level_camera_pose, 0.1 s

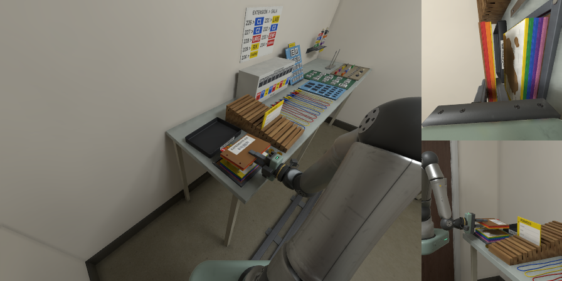R 176 499 463, -68 9 73, 7 100 -6, 17. Base. Head 0 42. Camera 588, 0 67 74, 100 0 0
R544625366432509573507600494017 B500500500 E500500

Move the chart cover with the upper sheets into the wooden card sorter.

R544623366432508573506600495000
